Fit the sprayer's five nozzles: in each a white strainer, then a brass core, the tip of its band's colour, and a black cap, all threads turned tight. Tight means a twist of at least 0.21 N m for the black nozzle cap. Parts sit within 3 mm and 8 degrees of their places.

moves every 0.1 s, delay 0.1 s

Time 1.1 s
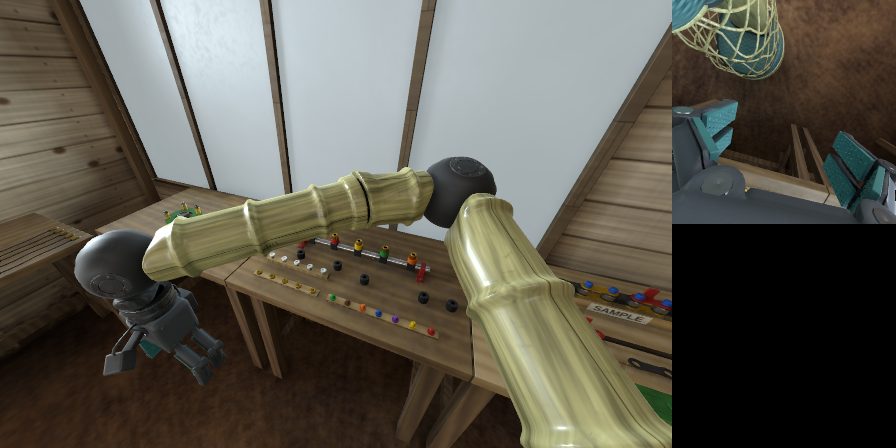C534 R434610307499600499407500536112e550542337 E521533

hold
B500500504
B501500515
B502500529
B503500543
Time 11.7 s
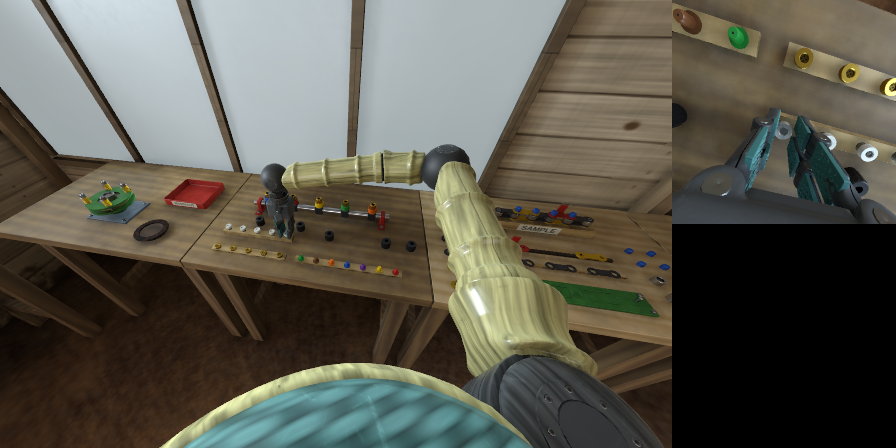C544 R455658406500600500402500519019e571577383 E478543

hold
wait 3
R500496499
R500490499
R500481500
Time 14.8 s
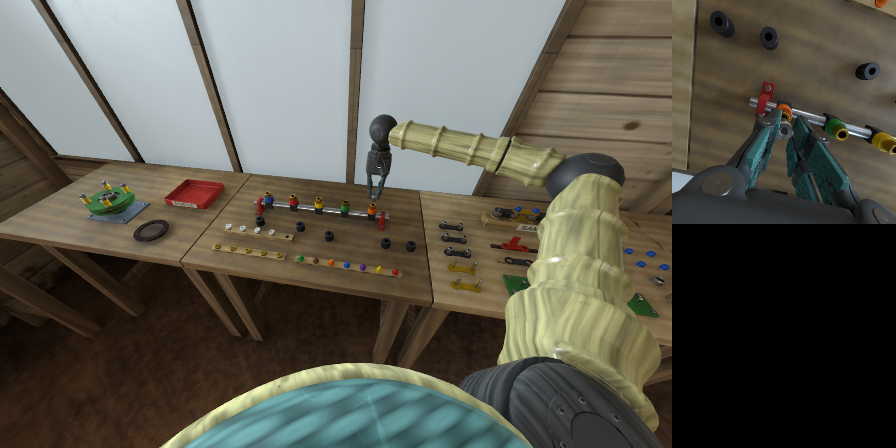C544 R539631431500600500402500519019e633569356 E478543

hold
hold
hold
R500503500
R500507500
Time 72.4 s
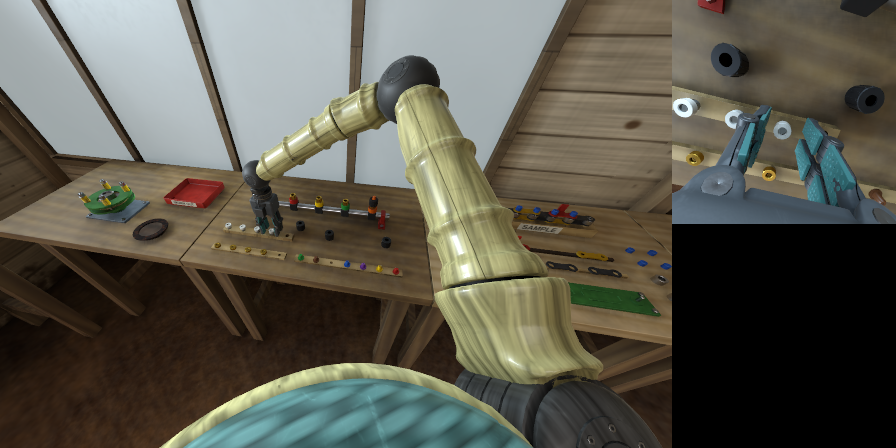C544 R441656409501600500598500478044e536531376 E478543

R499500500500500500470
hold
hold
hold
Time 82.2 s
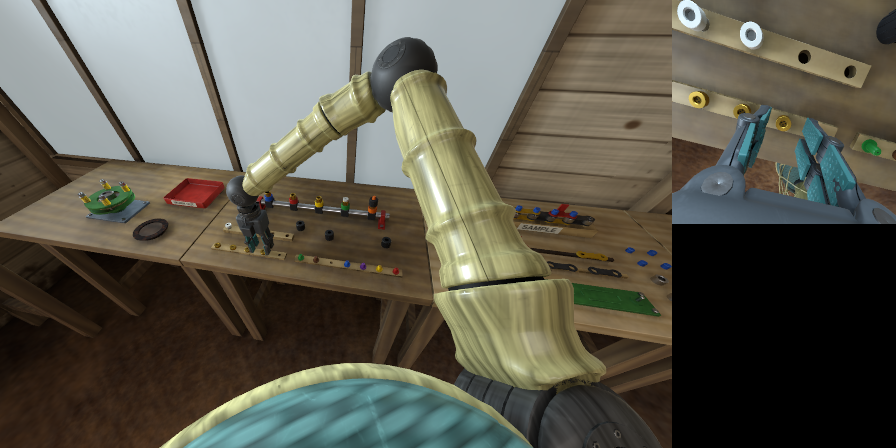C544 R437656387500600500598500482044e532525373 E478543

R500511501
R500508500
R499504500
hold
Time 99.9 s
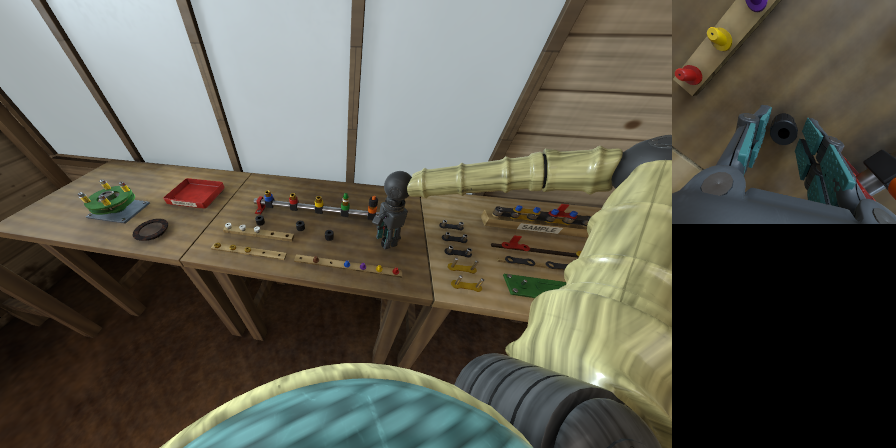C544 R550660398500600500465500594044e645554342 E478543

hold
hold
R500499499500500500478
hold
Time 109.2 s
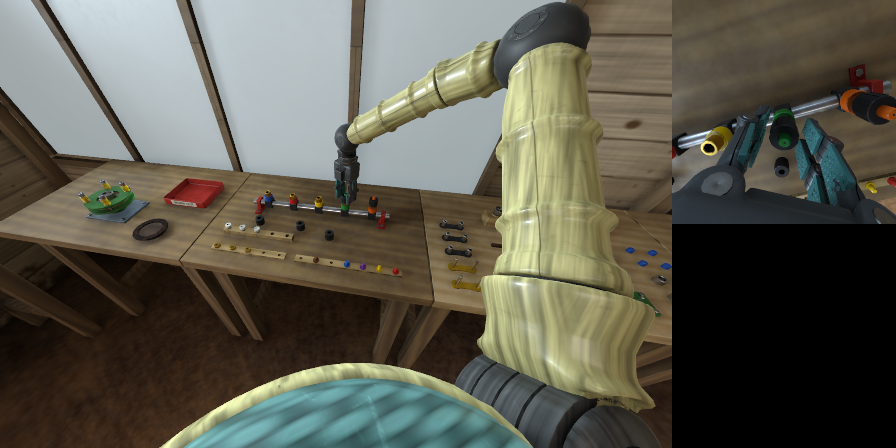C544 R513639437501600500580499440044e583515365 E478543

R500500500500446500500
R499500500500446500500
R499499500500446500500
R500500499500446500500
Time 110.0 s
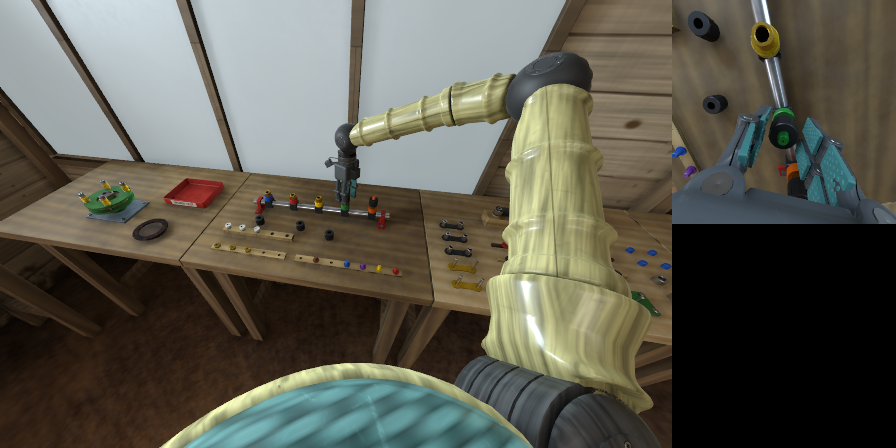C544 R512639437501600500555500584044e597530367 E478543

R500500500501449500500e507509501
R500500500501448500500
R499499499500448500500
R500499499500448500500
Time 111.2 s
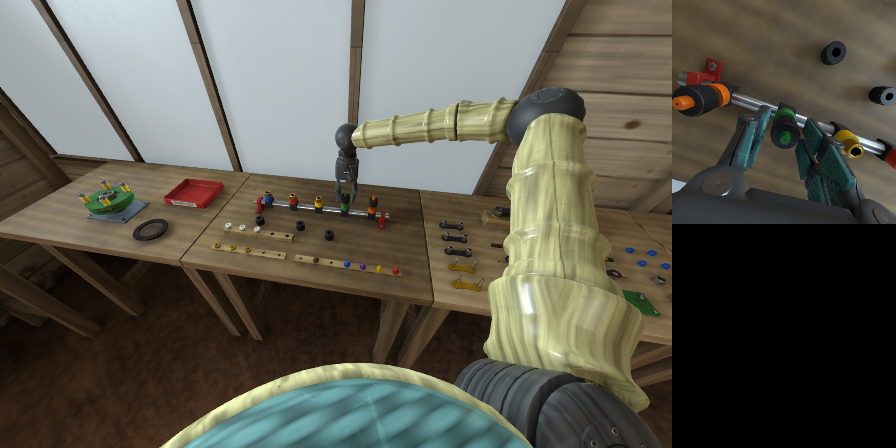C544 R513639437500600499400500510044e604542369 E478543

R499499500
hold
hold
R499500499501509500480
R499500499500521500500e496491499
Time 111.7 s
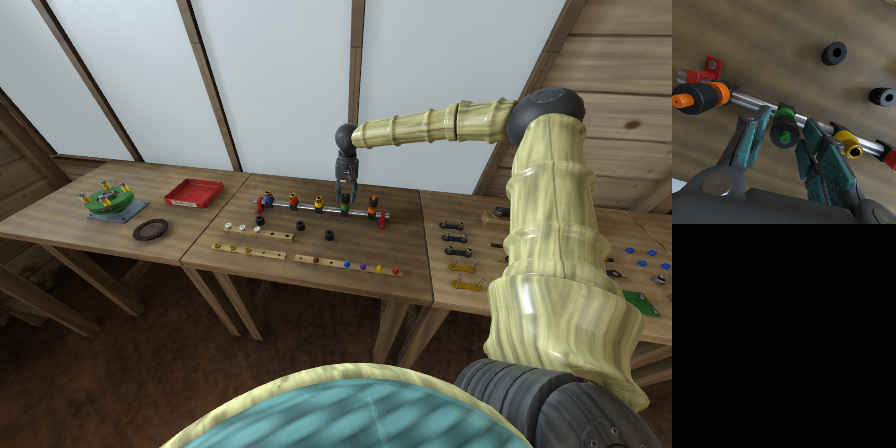C544 R512639437500600500401500511044e604542369 E478543

R500499499500535500500e489479498
R500499500500546500500
R499499499500551500500
R500500499500552500500e490486499
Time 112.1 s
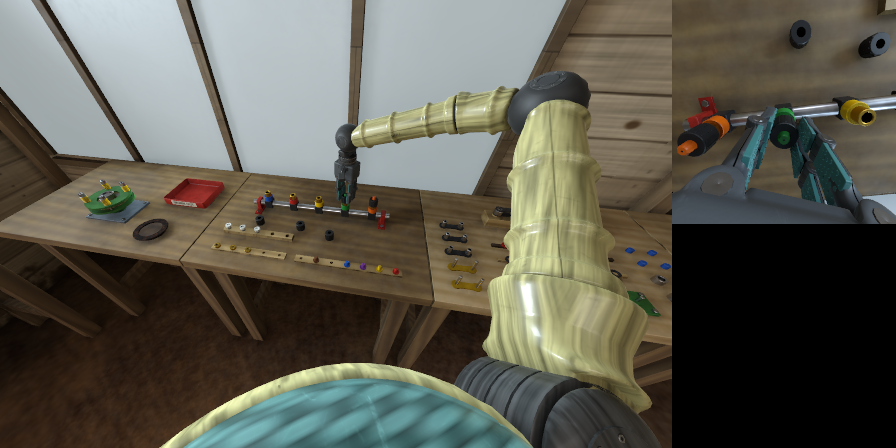C544 R513639437500600500423500563031e601536368 E478543

R499500499499552500500
R499500499499552500500
R499500500500552500500
R499500500499552500500
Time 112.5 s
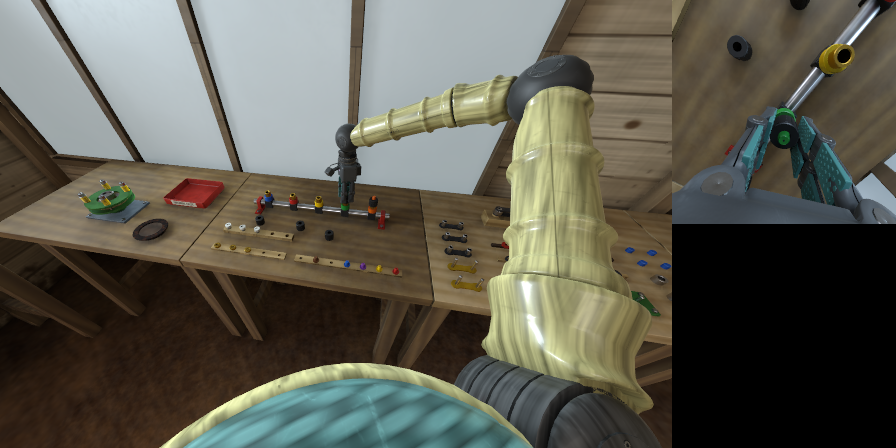C544 R512639437500600500491500600030e597530367 E478543

R499500500499553500500
R499500500499553500500
R499500500499551500500e484483498
R499500500499548500500
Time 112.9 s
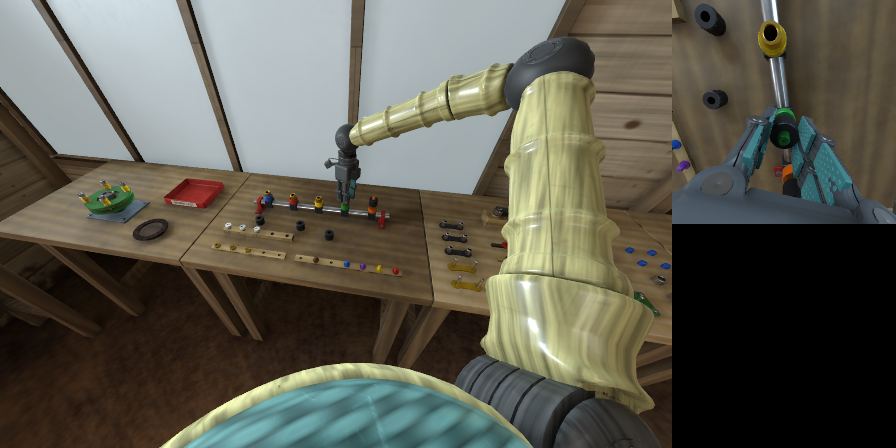C544 R512639437500600500564500576030e592524367 E478543

R499500500500547500500e490490499
R499500500500550500500
R500501500499553500500
R500501500499554500500
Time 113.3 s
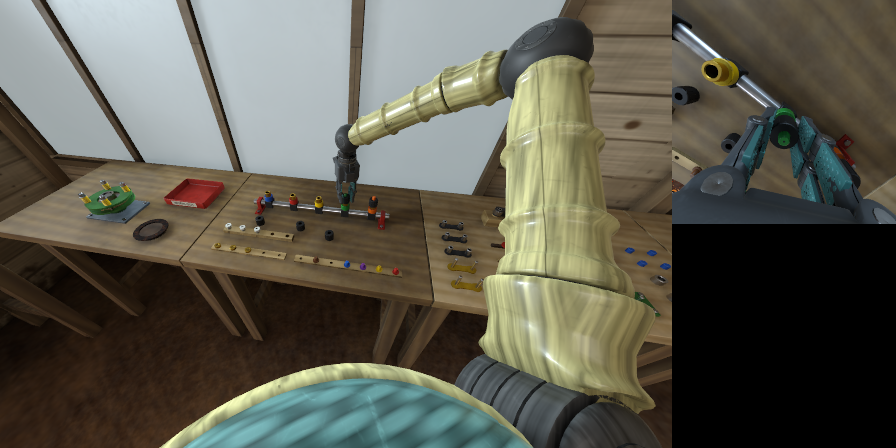C544 R512639437500600500599500512030e587518366 E478543

R500501500500555499500
R500501500500555499500
R500501500500555499500
R500501500499554499500e469481494
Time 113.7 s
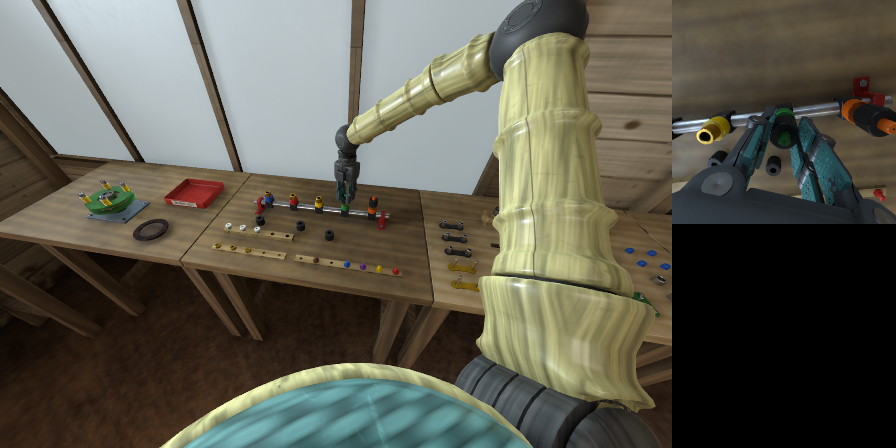C544 R512639437500600500576500435030e578511364 E478543

R500501500499554499500
R500502499499555499500
R501502499499553499500
R501502499499542499500e482494498
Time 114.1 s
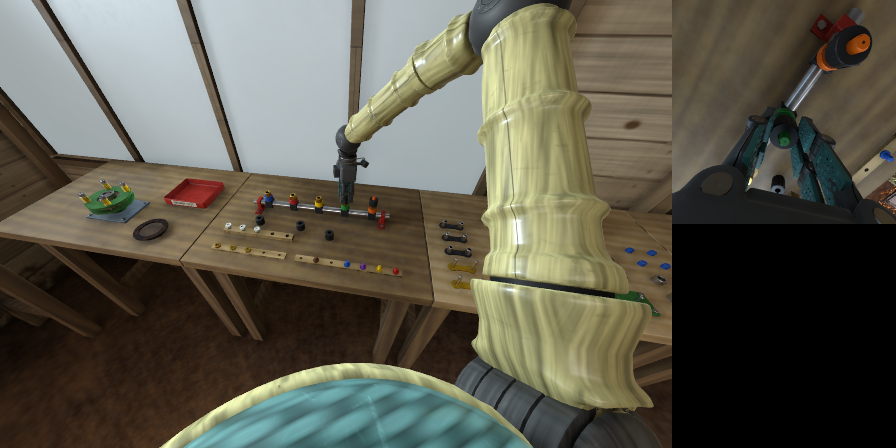C544 R512639438499600501504501400030e566503361 E478543

R501502499499527499513e500502502
R501501499499505499500
R500501499499483499500
R498499500500463500500
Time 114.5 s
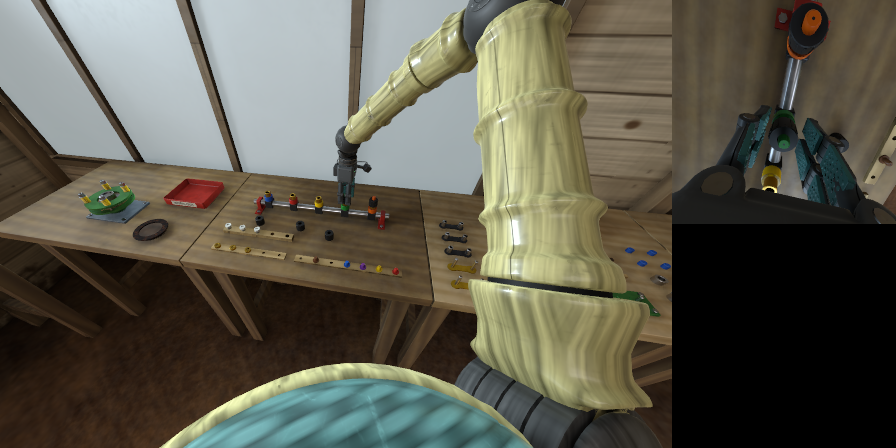C544 R512640437500600500478500402043e563502361 E478543

R499499500500450500500
R501499500500446500500
R500500500500446500500
R499500500500445500500
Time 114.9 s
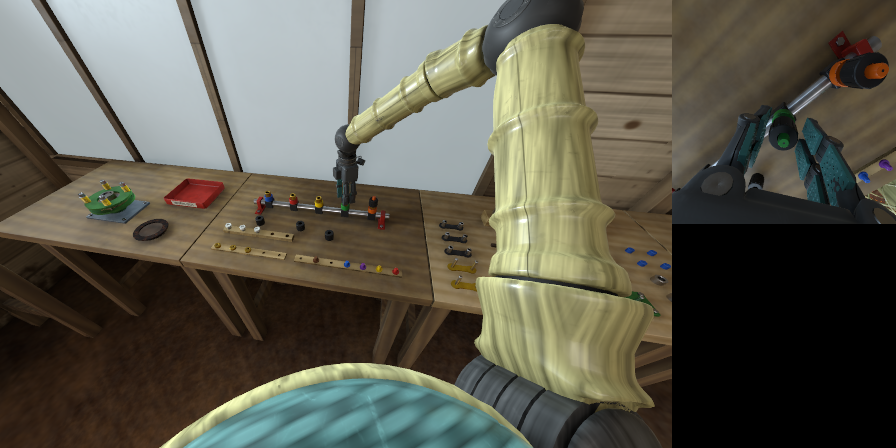C544 R512640437500600500549500413043e574509363 E478543

R499499499500445501500
R500499499500446501500
R500499500501446501500e518516503
R499500500500446500500
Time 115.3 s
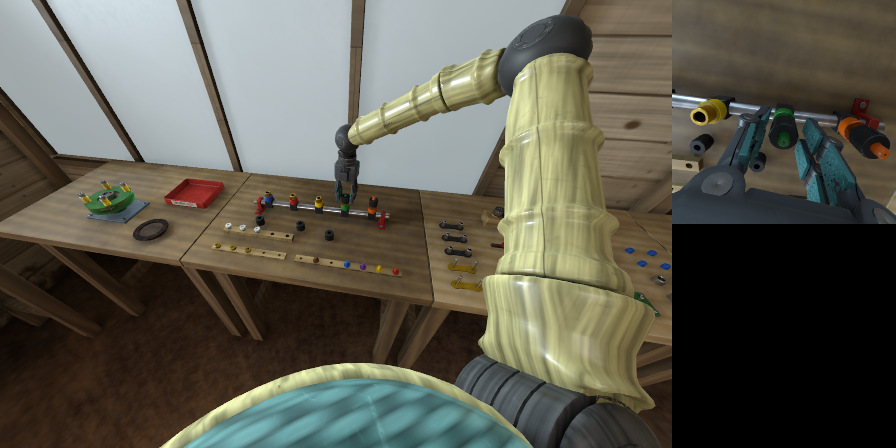C544 R512640437500600500597500477043e586518365 E478543

R499499499500446500500
R499499499500446500500
R500500500500447500500
R500500500500448501500
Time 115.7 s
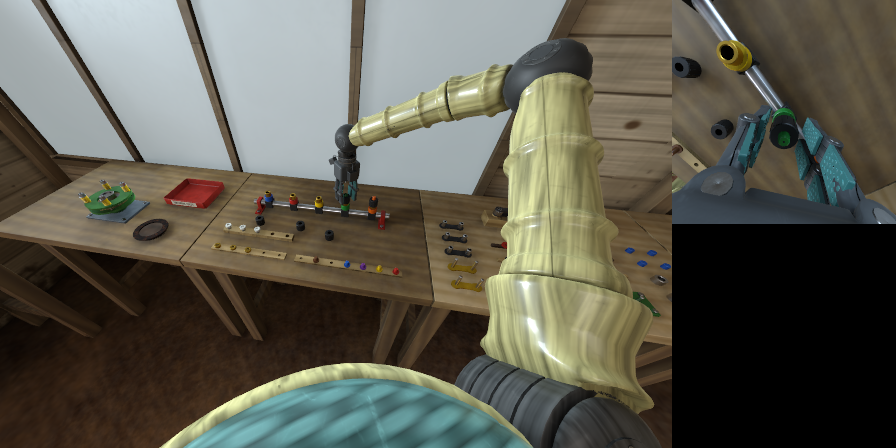C544 R512639437501600500583500556043e592525367 E478543

R499500500500449501500
R499499500501449500500
R499500499501448500500
R500500499500448500500
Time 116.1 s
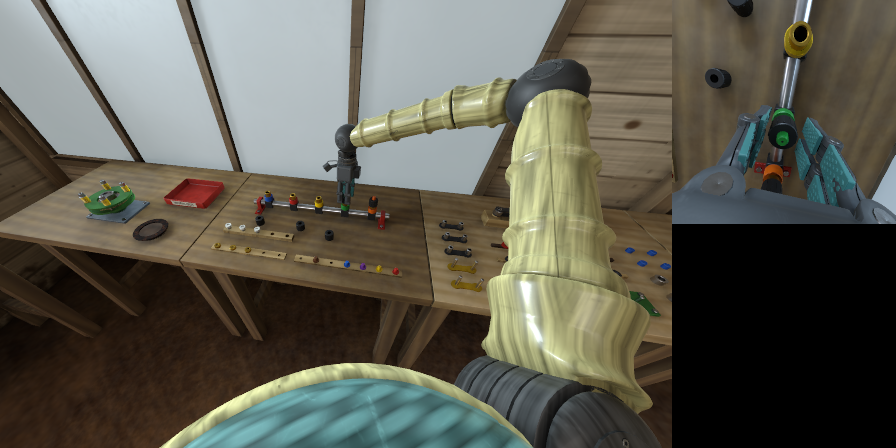C544 R512640437500600500520500598043e597531368 E478543

R500500500500448500500
R499499500500448500500
R500499499500448500500
R500500499500448500500
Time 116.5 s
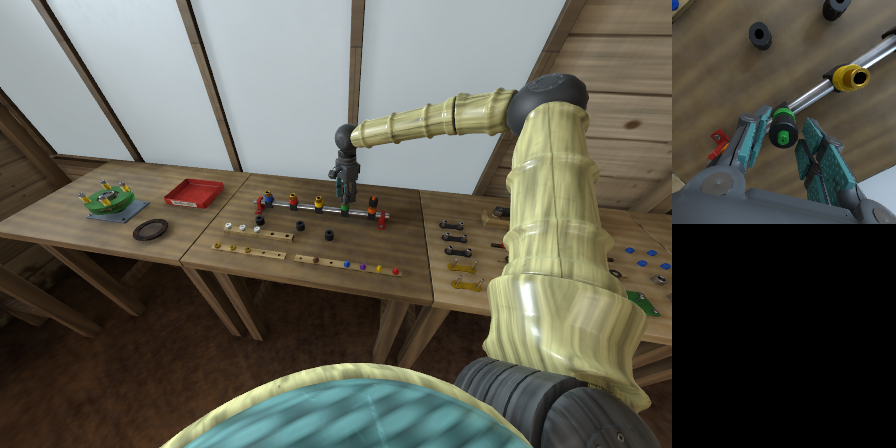C544 R512640437500600500444500583043e601537368 E478543

R500500500500448500500
R499500500500454500500
R499500499500464500500
R499499499501477500500
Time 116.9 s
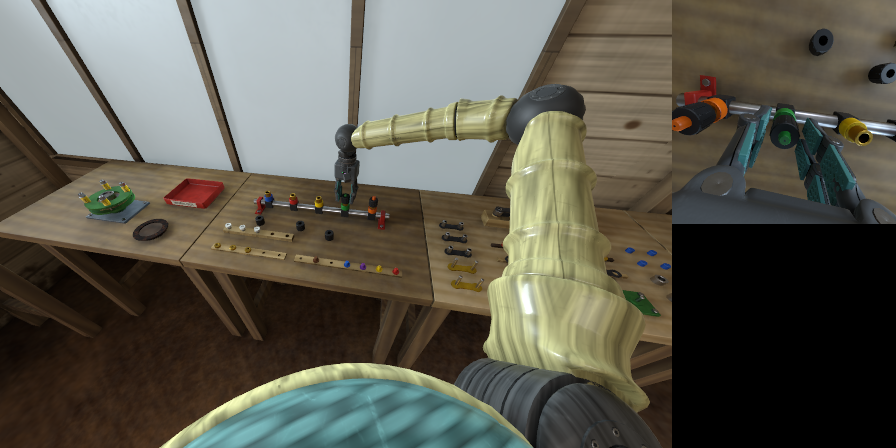C544 R512640437500600500403500525043e603541369 E478543

R500499499500490500500
hold
R500500500500500500500
R499500500
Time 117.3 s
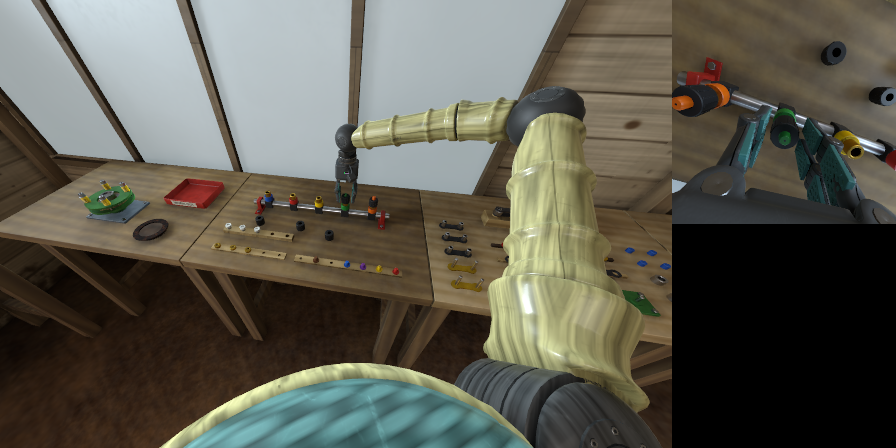C544 R512640437500600500401500511043e604542369 E478543

R499499500500505500481
R499499500500514500500
R499500499500527500500e491482498
R500500499500541500500e486474497
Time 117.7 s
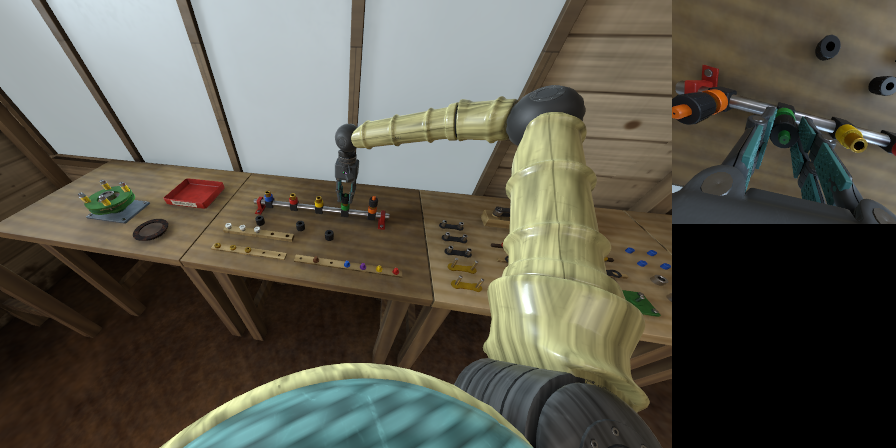C544 R512640437500600500403500525031e603542369 E478543

R500500499500550499500
R500500499500552499500
R499501499500552500500
R499501499500552500500
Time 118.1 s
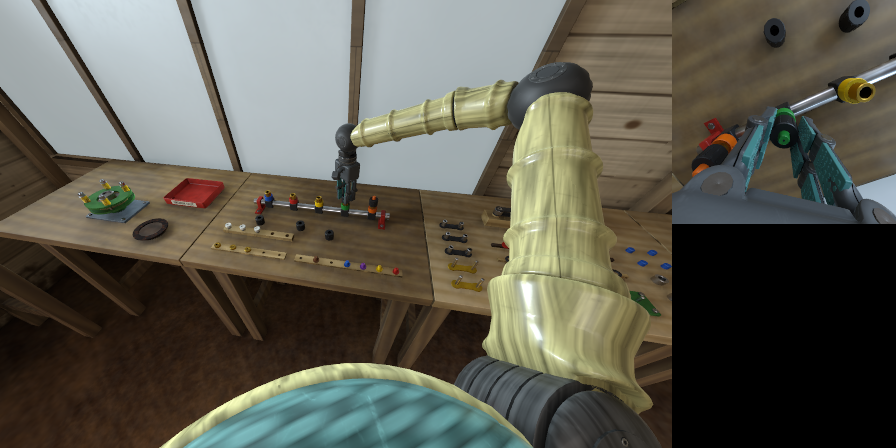C544 R512639437500600500446500584030e599533368 E478543

R499501500499552500500
R499501500499552500500e488485499
R499501500499552500500
R499501500499553500500
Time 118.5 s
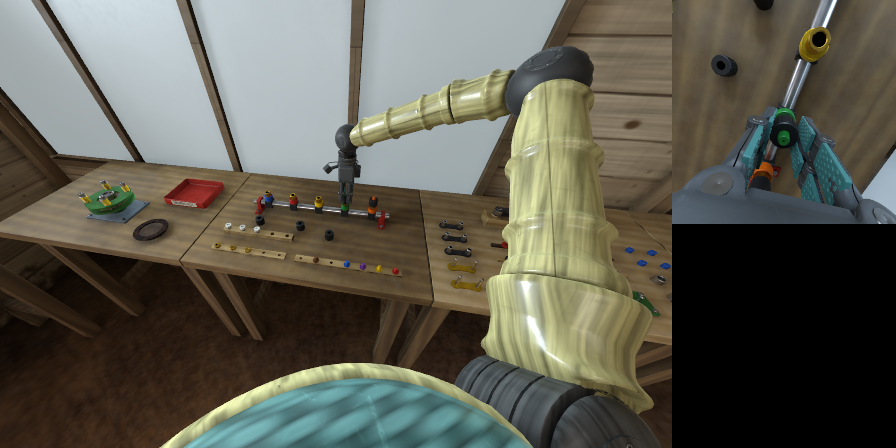C544 R512640437500600500521500598030e594527367 E478543

R499501500499554500500
R499501500499551500500
R499501500499547500500e489490498
R499501500499548500500
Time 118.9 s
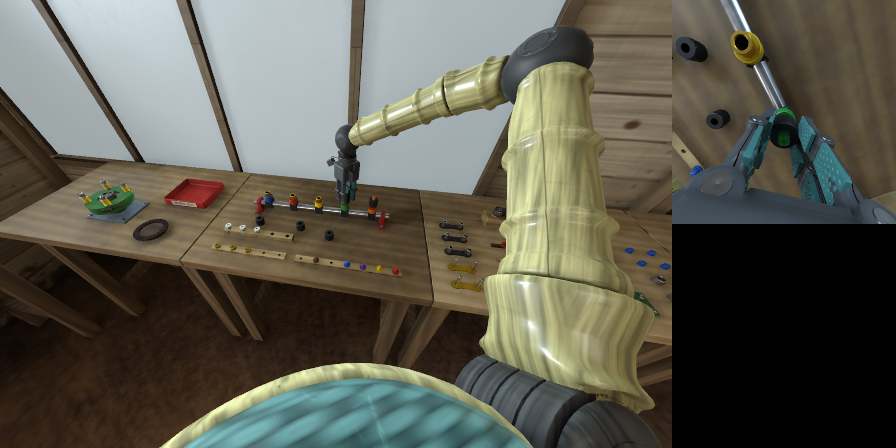C544 R512640437500600500584500555030e589521366 E478543

R500501500499552500500
R500501500500554500500
R500502500500555499500
R500502500500555499500
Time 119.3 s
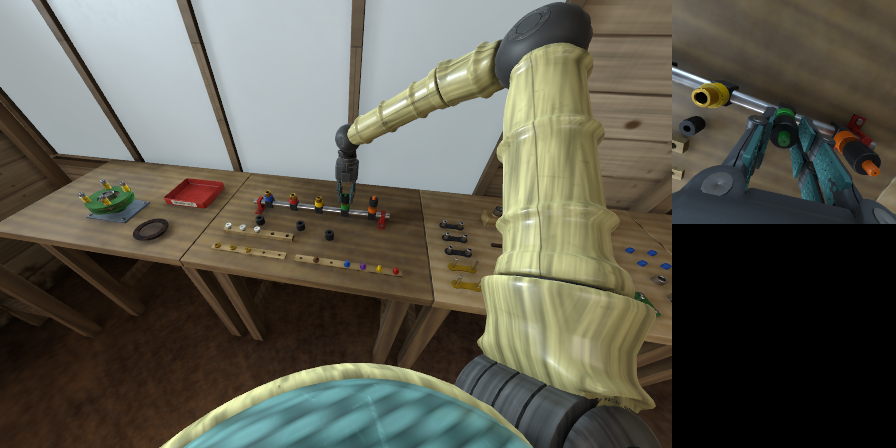C544 R512639437500600500598500479030e583514365 E478543

R500502500499554500500
R500502500499554499500e469481495
R500502500499555499500
R500502500499555499500
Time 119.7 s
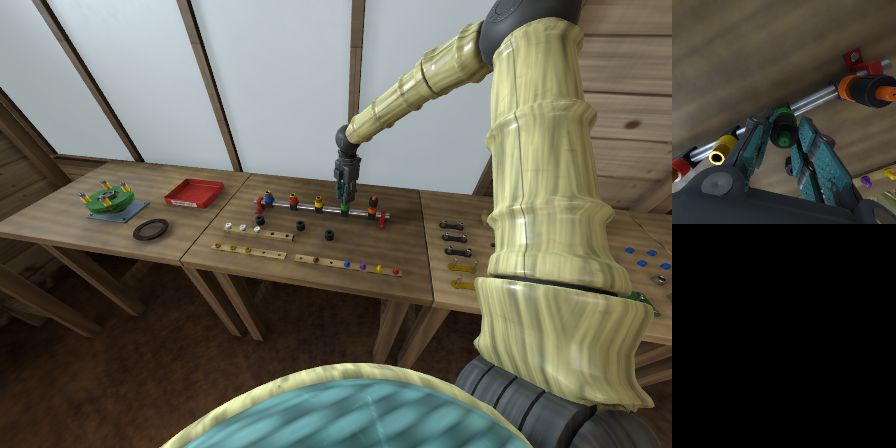C544 R512639437499600500551500414030e572507363 E478543

R500502499499554498500
R501502499499546498500e473491496
R501502499499535499514e492499499
R501502499499514499500e513508504
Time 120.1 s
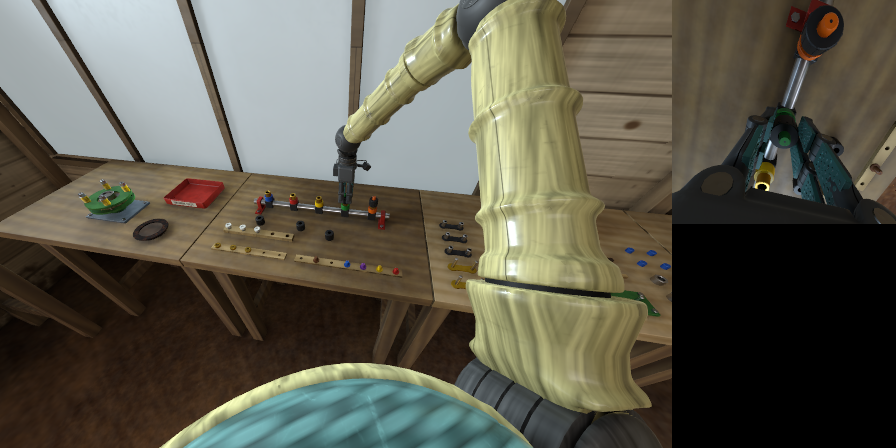C544 R513639438500600501480501402030e560500360 E478543

R500501500499491499500e525513507
R500500500500471500500
R499499500500455500500
R499499499500447500500
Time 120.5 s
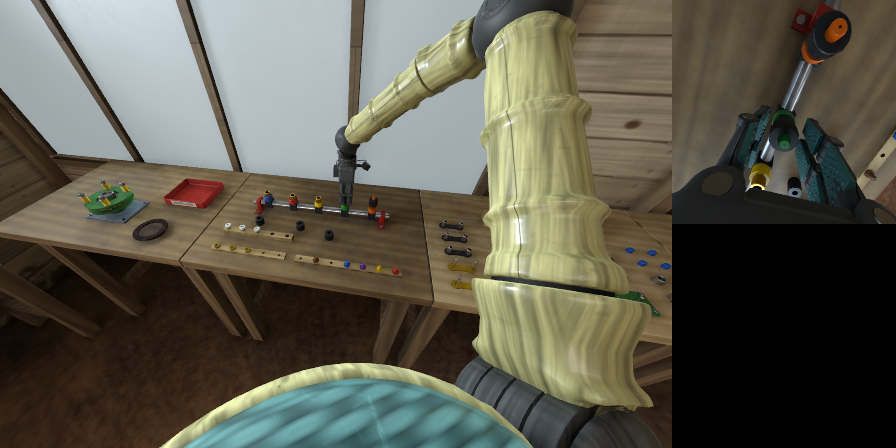C544 R513640437500600500501500400044e568505362 E478543

R500499499500446500500
R500500500500446501500
R499500500500445501500
R499500500501445500500
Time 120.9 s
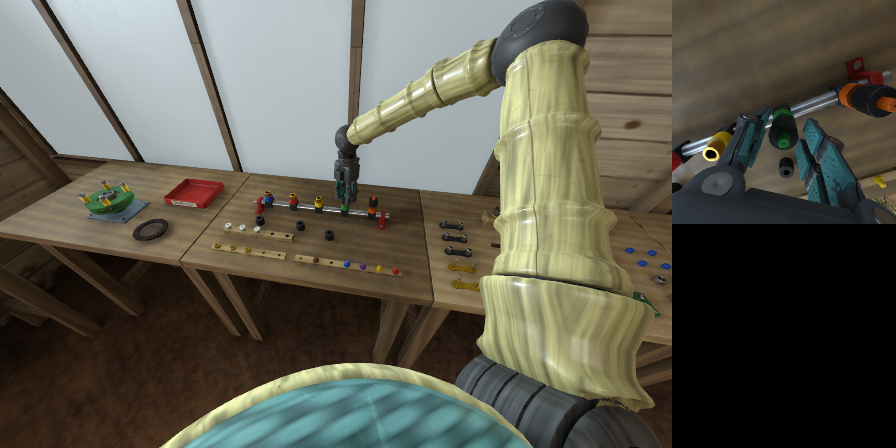C544 R512640437500600499574500433044e580513365 E478543

R499499500501446500500e518516503
R500499499500446500500
R500499499500446501500
R500500500500446501500
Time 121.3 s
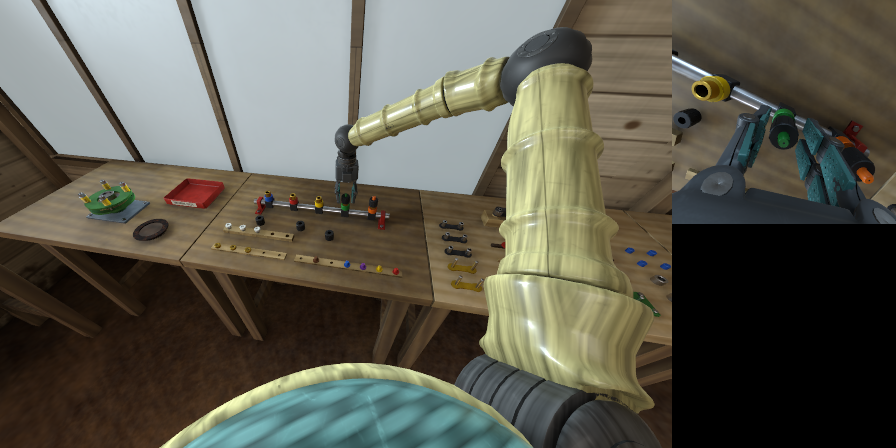C544 R512640437501600500600499510044e589521366 E478543

R500500500500446500500
R499500500500446500500
R499499499500447500500e508512502
R500499499500448500500
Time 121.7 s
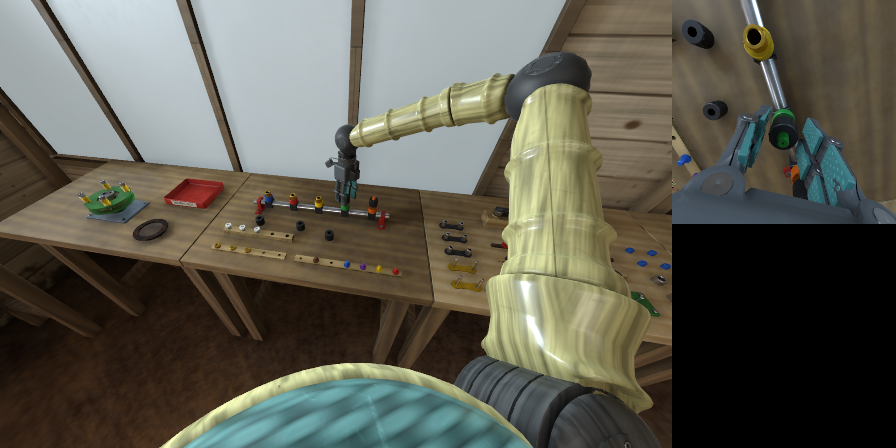C544 R512640437500600500561500579044e596529367 E478543

R499500500501449500500
R500500500501449500500
R500500499500448500500
R499499499500448500500
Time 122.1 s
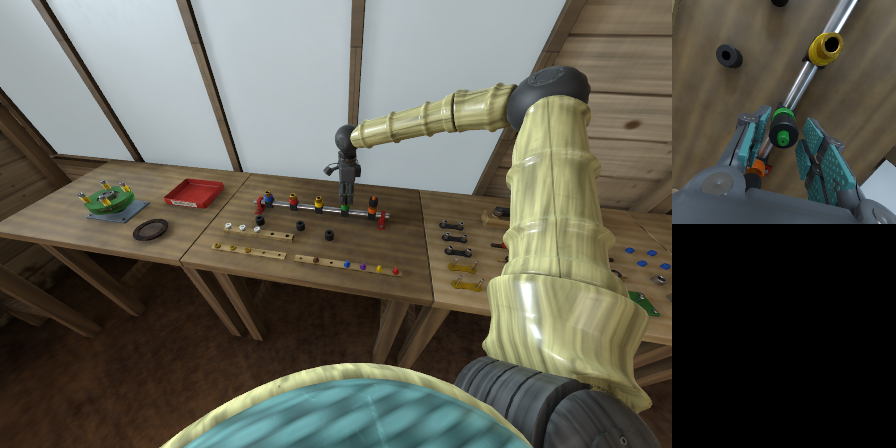C544 R513640437500600500488500599044e599534368 E478543

R499499500500448500500
R500500500500448500500
R500500500500449500500
R500500499500449500500
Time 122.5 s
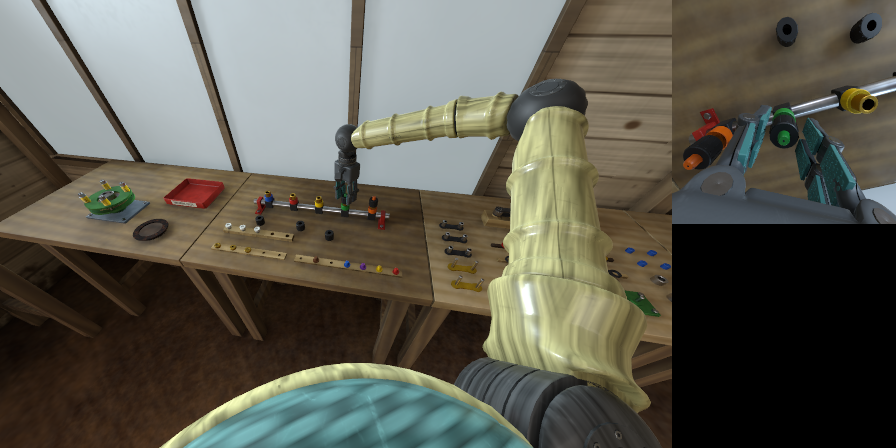C544 R513640437500600500421500561044e602539368 E478543

R499500499500448500500
R499499500500450500500
R500499500500460500500
R499499500500471500500
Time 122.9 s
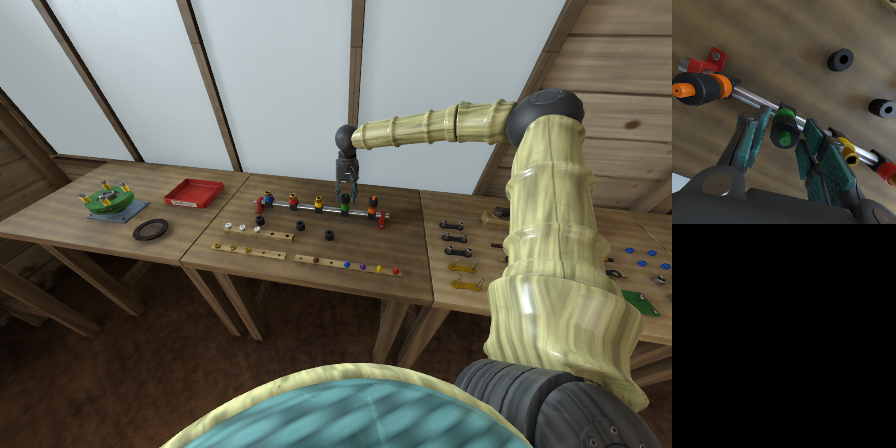C544 R513640437500600500400500491044e604543369 E478543

R499500499501485500500
R499500499
R499499499500500500500
R500499500
